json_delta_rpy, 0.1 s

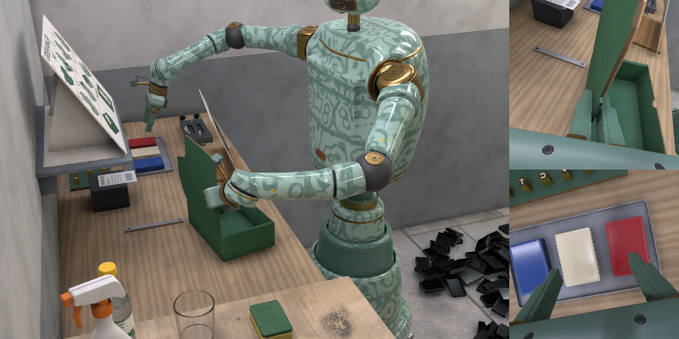R 577 -513 116, 37 -4 -93, -11 -99 0, 81. L 567 199 180, 6 -84 -54, -100 -7 -1, 8. Base. Camera 964 1419 917, -34 -82 -46, -92 39 -2

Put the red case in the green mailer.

{"right": {"position": {"x": -2.4, "y": -15.7, "z": -11.2}, "rotation": {"roll": 0.1, "pitch": -0.9, "yaw": -0.9}}}
